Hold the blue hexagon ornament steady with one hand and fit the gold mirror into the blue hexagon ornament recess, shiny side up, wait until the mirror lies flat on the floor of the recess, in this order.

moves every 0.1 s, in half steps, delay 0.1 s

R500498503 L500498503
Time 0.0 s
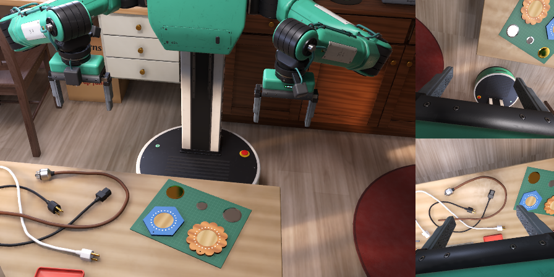C541 R429662466500600500600500490110e376646532 L546666459500600500401500511110e610650516

R504508496503506497500e507498496 L489504503e493498496
R511524486508516491500e511496491 L472514503e489490492
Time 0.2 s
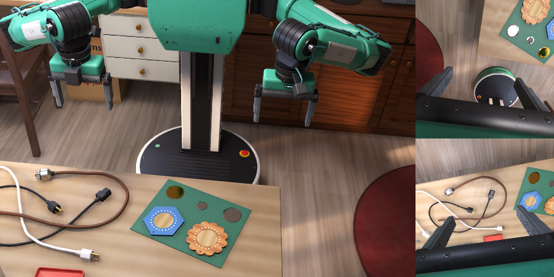C541 R429662466500600500599500490110e376646532 L546666459500600500401500511110e610650516

R520542472514526483500 L448526502
R527556462520534477500e517516486 L426536501500500500460e472464483
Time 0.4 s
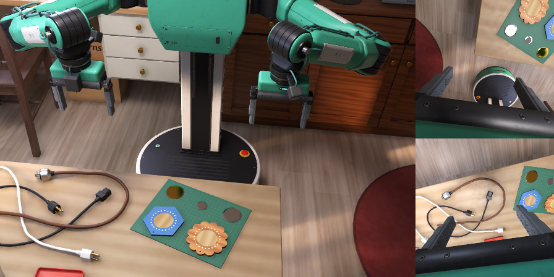C541 R431665463504600504598497482110e376646531 L543668459500600500401500510110e609649515

R531564457521540476500e530498481 L415546501500500500460e466444483
R529562456521542476500 L417542502499500501475e456460479
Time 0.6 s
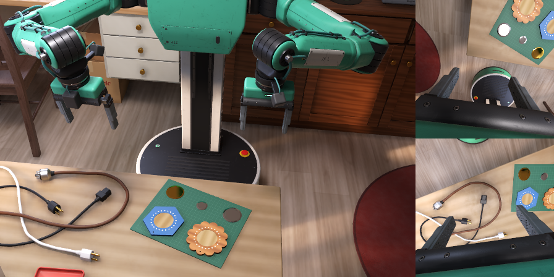C541 R434672459514598510594490469110e379647529 L534673459500600500401500511078e606646514

R531560457522542474500 L418544503e445496474
R532564459522542474500 L417546502
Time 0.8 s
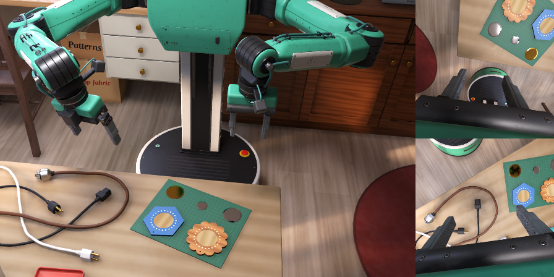C541 R437679454525596515587485453110e382648527 L525678459500600500401500511064e602641512

R534564457521542476500 L417550502500500500500
R535566459520540474500 L418550503
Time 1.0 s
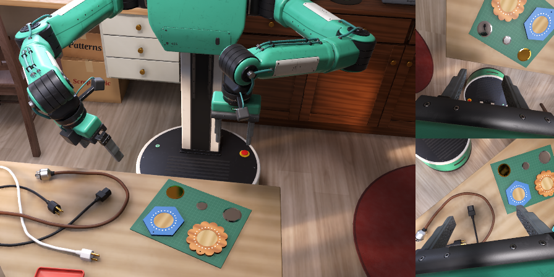C541 R441686449536591519577482439110e387653525 L516683459500600500401500511064e596642509

R538564462520540474500 L421552503
R541564464522542474500 L424556501
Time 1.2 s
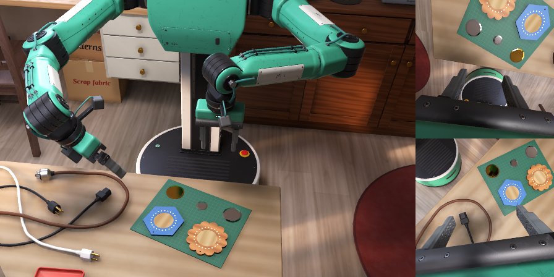C541 R444693444548586520565480427110e391658523 L507689459500600500401500511064e589645506

R544564467522542474500e549540490 L428560502
R548564471521542476500 L431566502
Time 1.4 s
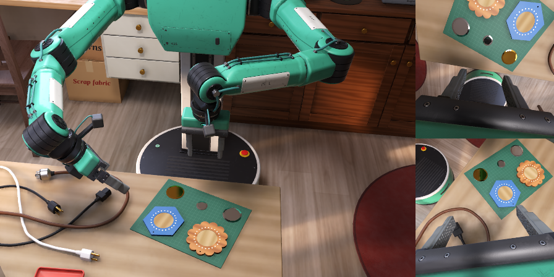C541 R449700440559579519551482416110e396663522 L499695458500600500401500511064e583648504

R552560476521542476500 L436570502499498501500
R556560480521542476500 L443576503
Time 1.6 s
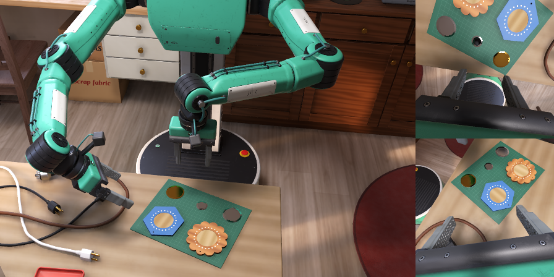C541 R454707437568572515536485408110e400667521 L492703459500600500401500511064e576651503

R558556484521540476500 L456574502
R558552490520538477500 L467566502
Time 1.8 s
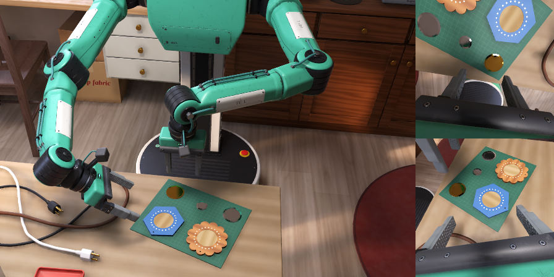C541 R460713434576564510521490403110e403673522 L486711459500600500400500510064e570656502

R548540497515532482500 L479550502
R534524500510522487500 L486534503
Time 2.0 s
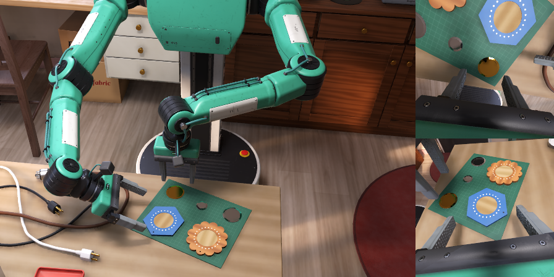C541 R466719433582557504507497400110e405679523 L483718459500600500400500510064e567660502

R520510503506512491500 L496518501
hold
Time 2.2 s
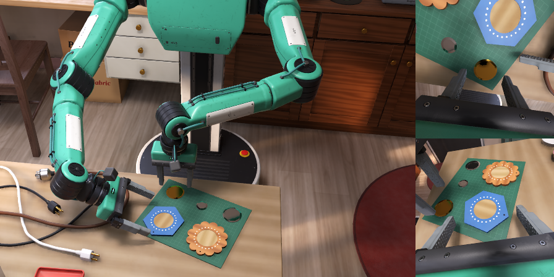C541 R469721433584554500500500400110e405684525 L482721459500600500400500510064e565662502

hold
hold
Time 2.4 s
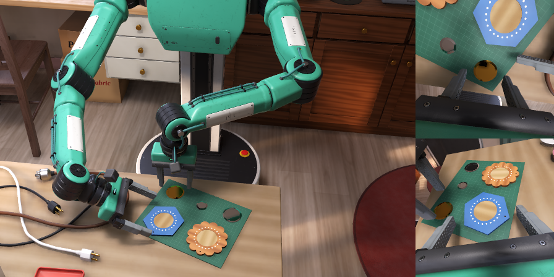C541 R469722433585553500499501400110e405685525 L482722459500600500400500510064e565663502

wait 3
R500496506 L501496504
hold
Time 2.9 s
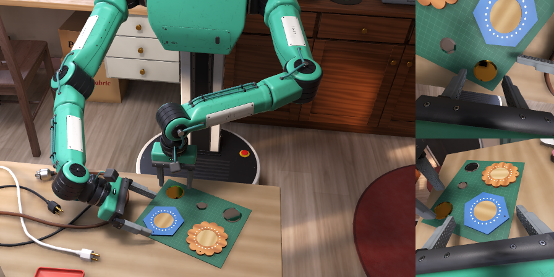C541 R469721433585553500499500400110e405685525 L482722459500600500400500510064e565663502

L500496503
hold
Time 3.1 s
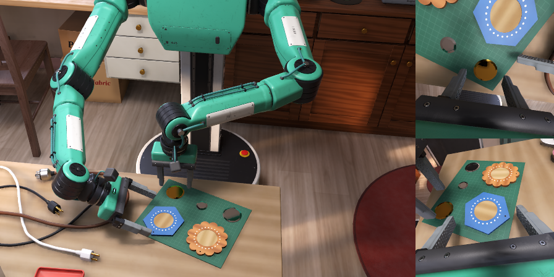C541 R469721433585553500499500400110e404685525 L482721459500600500401500510064e565663502

R503498503
R506500503 L501502501
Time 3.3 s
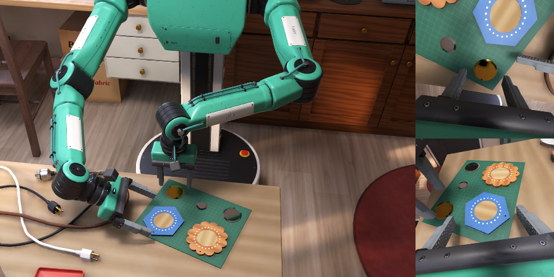C541 R469721433585553500499500400110e404685525 L482721459500600500400500510064e565663502

R514512503 L501514504
R521522504500502500500 L500524506
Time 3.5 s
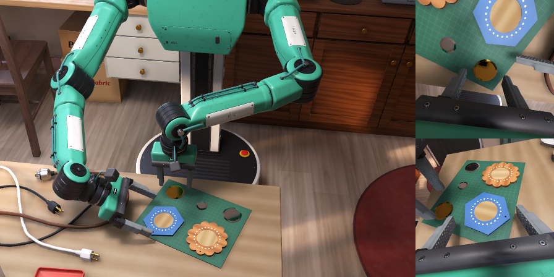C541 R470722433585553500499500400110e405685525 L482722459500600500400500510064e565663502

R518522504 L499528504
R510514504499500501490 L499524504500500500494
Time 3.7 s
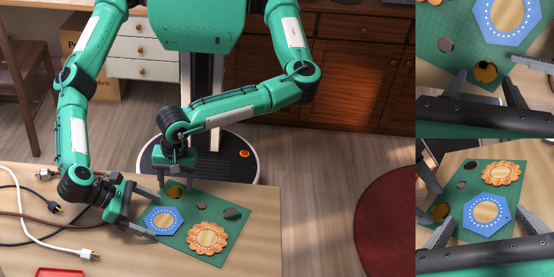C541 R472725433585553499499500400110e406686525 L482725459500600500400500510064e565664503

R503506503 L499520504
R503500503500500500483 L500514503
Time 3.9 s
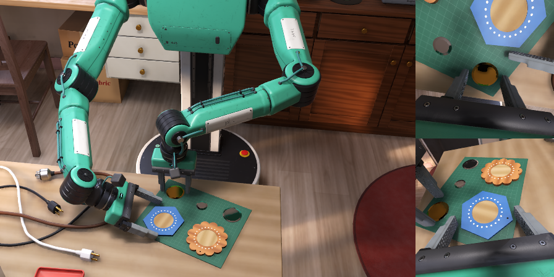C541 R473726433585553499499500400100e407687525 L482728459500600500400500510058e565666503

L501510501
L501506501
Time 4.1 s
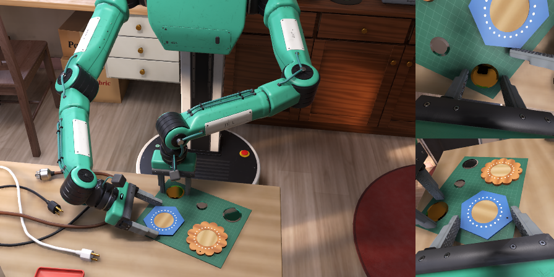C541 R473726433585553499499500400091e407687525 L481730459500600500400500510058e564667503

hold
L501500501500500500487
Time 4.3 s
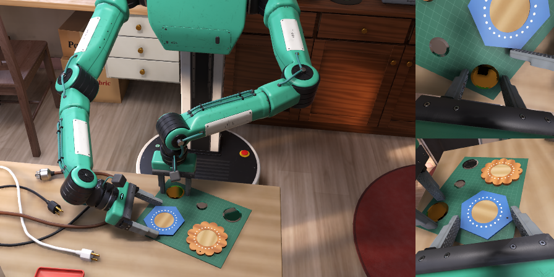C541 R473726433585553499499500400091e408687525 L482730459500600500401500510058e564667503

hold
R500498503
